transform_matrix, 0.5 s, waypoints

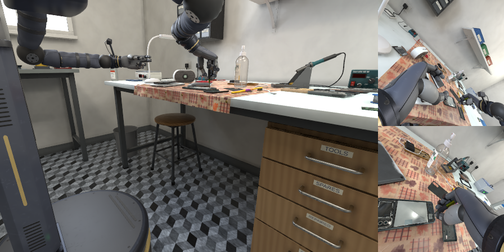R 572 -132 817, 14 -4 -99, 90 -40 14, 3, tips 15 38 124, 24 56 125, 6 56 125, -10 41 57, -22 41 52. L 470 231 905, 29 -96 0, -96 -29 0, 35, tips 15 -22 124, 24 -72 125, 6 -72 125, -10 -40 66, -22 -39 59. Base. Camera -69 -724 856, 63 72 -29, 75 -66 0
right matrix: 0.406 0.903 0.136 0.572 0.914 -0.404 -0.043 -0.132 0.016 0.142 -0.990 0.817; gripper: 0.003; thumb: 0.015 0.038 0.124; index: 0.024 0.056 0.125; middle: 0.006 0.056 0.125; ring: -0.010 0.041 0.057; little: -0.022 0.041 0.052
left matrix: -0.004 -0.957 0.289 0.470 0.001 -0.289 -0.957 0.231 1.000 -0.004 0.002 0.905; gripper: 0.035; thumb: 0.015 -0.022 0.124; index: 0.024 -0.072 0.125; middle: 0.006 -0.072 0.125; ring: -0.010 -0.040 0.066; little: -0.022 -0.039 0.059
base: 0.000 0.000 0.000

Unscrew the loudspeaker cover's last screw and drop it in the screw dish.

right matrix: -0.011 0.990 0.138 0.571 1.000 0.008 0.020 -0.136 0.019 0.138 -0.990 0.809; gripper: 0.000; thumb: 0.017 0.056 0.117; index: 0.022 0.048 0.122; middle: 0.006 0.049 0.121; ring: -0.010 0.041 0.056; little: -0.021 0.041 0.052
left matrix: -0.002 -0.957 0.289 0.471 0.000 -0.289 -0.957 0.230 1.000 -0.002 0.000 0.904; thumb: 0.016 -0.023 0.124; index: 0.024 -0.071 0.125; little: -0.021 -0.039 0.059
